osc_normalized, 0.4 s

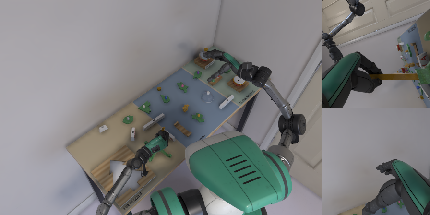R 521 -159 481, 41 75 -51, 90 -25 36, 96, tips 15 -12 123, 21 106 124, 4 106 125, -13 107 122, -28 104 102. L 483 66 157, 87 -43 -23, 37 89 -25, 0, tips 15 -40 124, 25 -49 125, 6 -48 121, -10 -43 55, -22 -42 50. Base. Camera -176 332 1235, 58 -23 -78, -37 -93 0

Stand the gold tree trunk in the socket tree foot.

[0.000, 0.000, 0.000, 0.000, 0.000, 0.000, -1.00, 0.000, 0.000, 0.000, 0.000, 0.000, 0.000, 0.000, 0.000, 0.000, 0.000, 0.000, 0.000, 0.000, 0.000, 0.000, 0.034, 0.069, -0.002, -0.182, 0.102, -0.028, 1.00, 0.000, 0.000, 0.000, 0.000, 0.000, 0.000, 0.001, 0.008, -0.002, 0.000, 0.000, 0.000, 0.000, 0.000, 0.000, 0.000, 0.000, 0.000]
